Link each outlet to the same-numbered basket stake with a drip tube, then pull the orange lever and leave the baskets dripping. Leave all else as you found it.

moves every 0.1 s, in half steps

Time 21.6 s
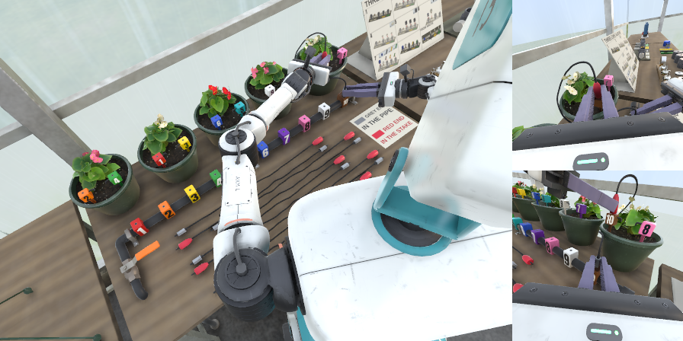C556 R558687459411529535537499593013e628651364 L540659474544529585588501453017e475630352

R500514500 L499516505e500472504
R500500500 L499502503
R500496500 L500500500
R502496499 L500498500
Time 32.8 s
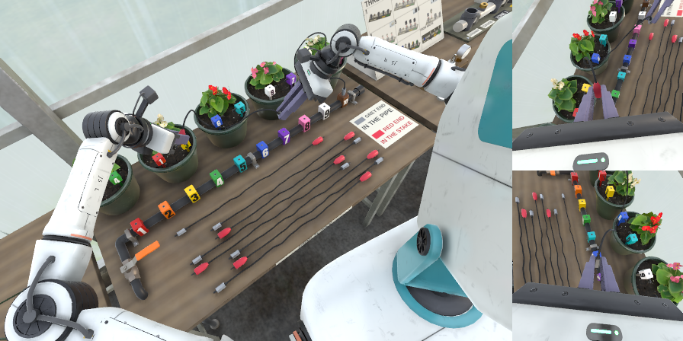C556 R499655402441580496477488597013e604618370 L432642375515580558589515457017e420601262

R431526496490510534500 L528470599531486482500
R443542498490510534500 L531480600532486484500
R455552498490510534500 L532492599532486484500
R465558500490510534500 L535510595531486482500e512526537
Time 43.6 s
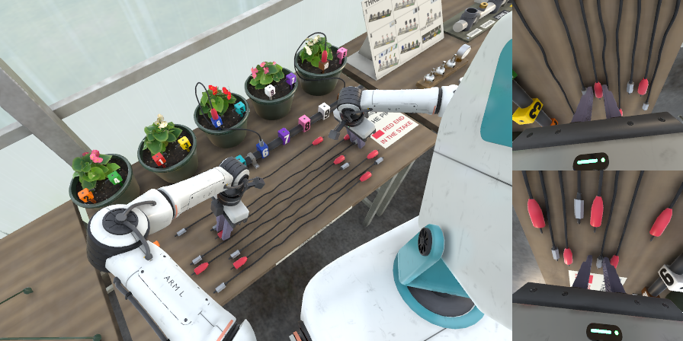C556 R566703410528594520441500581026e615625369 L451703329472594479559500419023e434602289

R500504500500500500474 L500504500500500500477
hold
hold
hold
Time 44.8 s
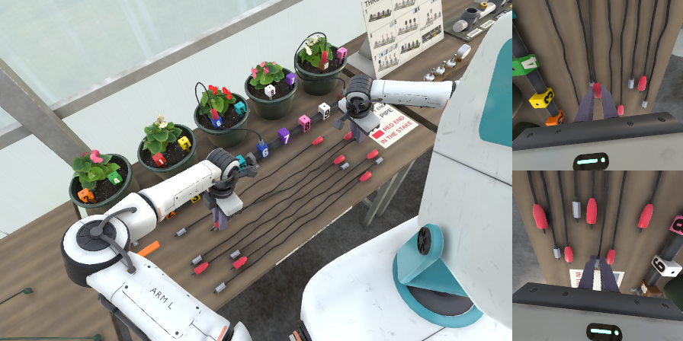C556 R564698411519597518446494584013e620623368 L450694333478597488562504422017e431597283

R486440508499518533500 L505412557527488482500
R484442509499518533500 L508416565527488482500
R484442512497518534500 L510422573528488484500
R481440516497518534500 L515426577528488484500e502482492
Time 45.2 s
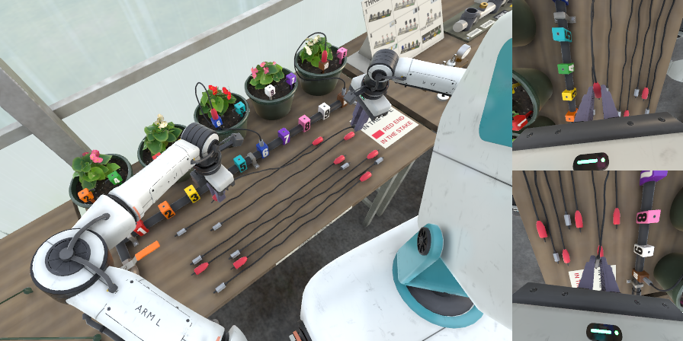C556 R561683413493599516464483592013e629620365 L453674349492599509571512431017e428593276

R481442518498518532500 L518430582528488484500e506482499
R480442521499518533500 L521434587529488483500
R477444525499518533500 L523442591529488483500
R477446527499518533500 L526446592529488483500
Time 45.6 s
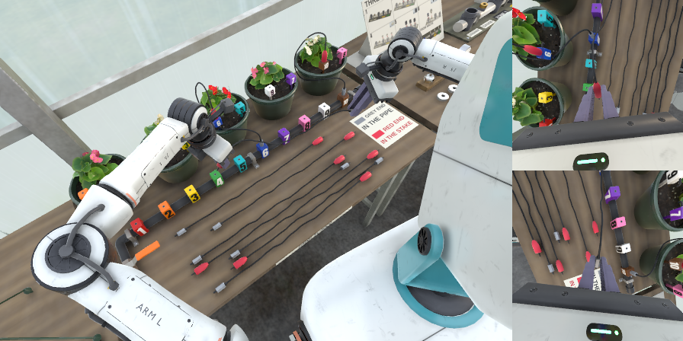C556 R557672417474595516479478595013e635619363 L457661366502596527578515439017e430590277

R474448531497518534500 L529450594529488483500
R474450534497516534500 L531452597528488484500
R469456539499516533500 L532458599528488484500
R468464544499518533500 L532462599529488483500
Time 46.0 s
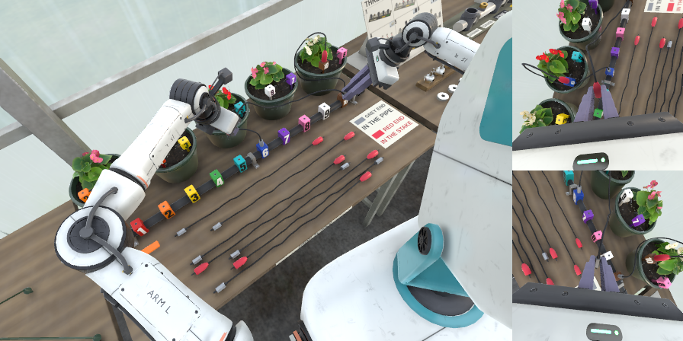C556 R550660426450584520500477597013e637619362 L465649390512587549586516452017e434592284

R465476548499518533500e497506502 L533466601529486483500
R465492551499518533500 L536468602529486483500
R468512549499518533500 L538476601530488485500
R471530542499518533500 L541480601532488484500e533516541
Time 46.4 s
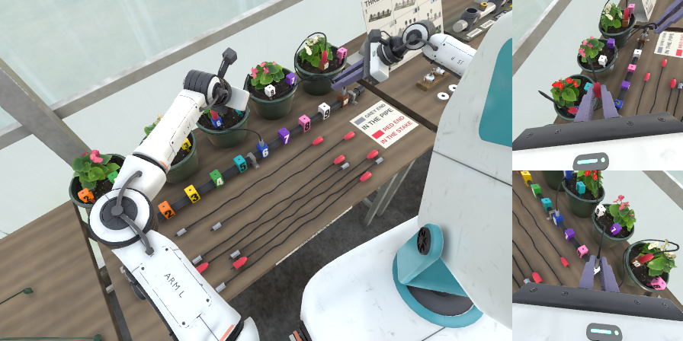C556 R543659436436572526517481597013e635623363 L472644409516574565591514462017e440595293

R477542532499518533500 L542486600529488483500
R483548526500518535500 L544492599529488483500
R488552519500518535500 L546504596529486483500
R490550515499518533500 L548516590530486485500
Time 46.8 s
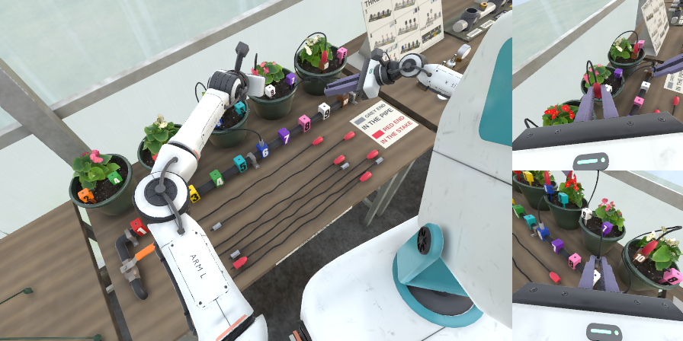C556 R539671442422552536536490593013e638633360 L483642433517554582597507475017e450601303

R494548510498518532500 L548532578529486486500
R495546507498516529500 L545542562526488485500
R496538505500512523500 L537544536521492488500
R499528503500510516500 L527540514517496493500
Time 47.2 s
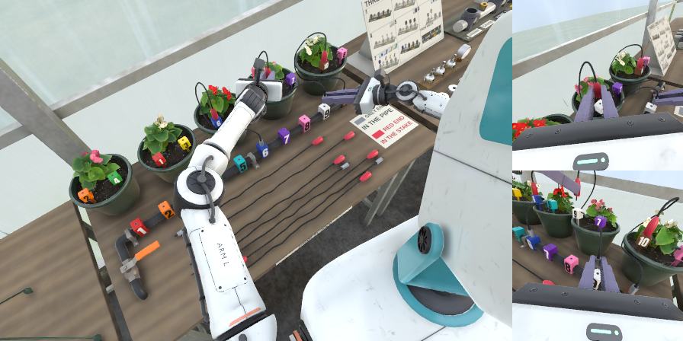C556 R538680444418536544547499588013e639644355 L492651444515537592599501483017e461610311

R500514500501506509500 L514524504509498495500
R499504498499502503500 L503506501503498498500
hold
hold
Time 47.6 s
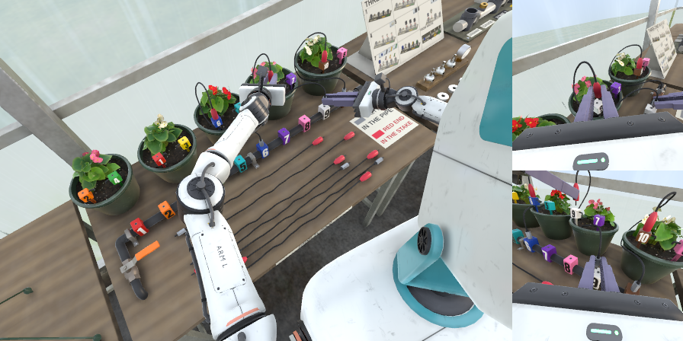C556 R538681444418534546549500587013e639647354 L493652444515534593599500484017e461615311

hold
R504508507 L493508500
R509514511 L487512501
R506516506 L488514500
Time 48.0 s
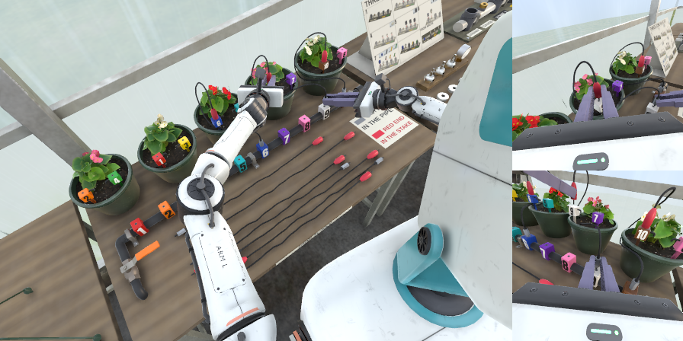C556 R539682445418535545548500587013e638648354 L491654444515534593599500484017e461616311

R501514502 L496512500
R498512501 L501512502
R497512502 L501512502
R500516500 L500516500
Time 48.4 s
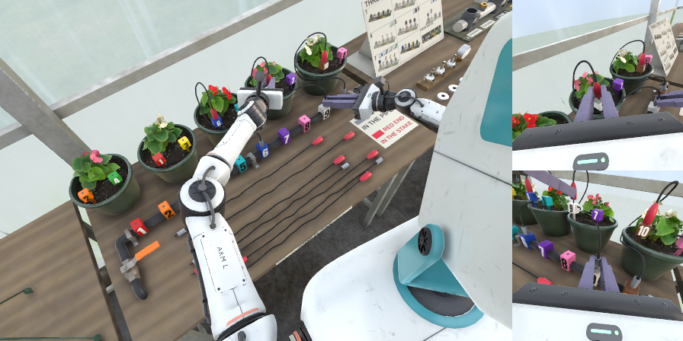C556 R539685445418534546549500587013e637650354 L491656445515534593599500484017e461618311

R502520499 L499518498
R502520499499500498500 L499518498
R502518499
hold
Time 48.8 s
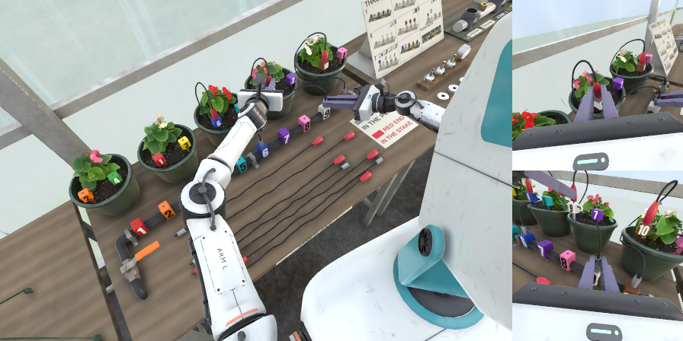C556 R539685445417533546549500587013e636651353 L491657445515533593599500484017e461620311

hold
R503538498 L498536497
R503558498 L497558495
R505572497 L499572494
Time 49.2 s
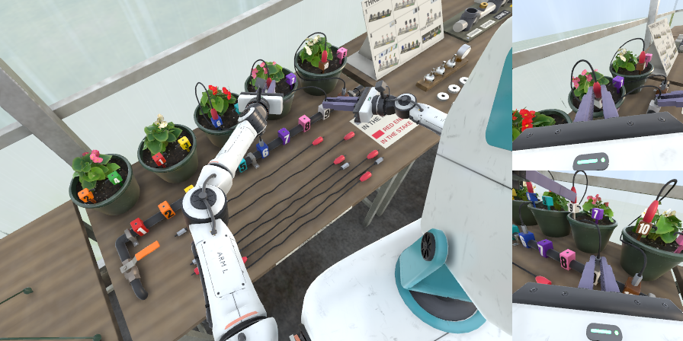C556 R539687445417530547549499587013e635654352 L491659444516530594599500484017e461624311

R507580496 L497576495
R507580496 L497578495
R505576497 L497576499
R503558498 L497556502
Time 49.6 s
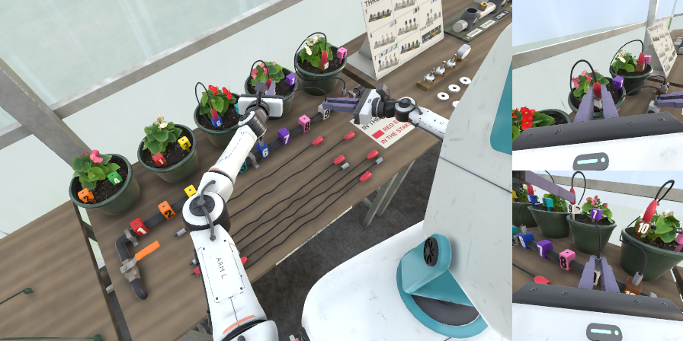C556 R539687445416527548549499587013e633657351 L491659444516528595599501483017e461628310

R502534499 L497536506
R500516500 L499518505e505454509
R500502500 L499504503
R500500500 L498502501
